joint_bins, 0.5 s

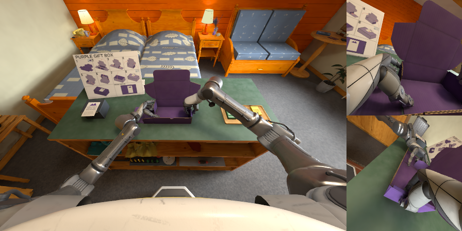R joints 39 36 -39 107 69 -79 -25, 597 -108 53, -2 -9 -100, 13 99 -9, 2, tips 16 37 133, 18 60 134, 7 49 68, -11 46 62. L joints 10 26 -28 104 32 -24 55, 648 105 34, 25 -83 -50, -96 -15 -23, 65, tips 10 0 135, 15 -115 133, 7 -47 79, -11 -44 70. Torso joints 794. Base. Head 0 52. Camera 144 -2 629, 60 0 -80, 0 -100 0

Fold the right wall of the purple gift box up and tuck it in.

136 124 116 123 117 119 135 0 128 132 126 128 127 127 128 128 127 128 128 127 128 128 128 128 129 128 128 167 128 128 128 128 128 128 128 128 128 128 128 128 128 128 128 128 128 128
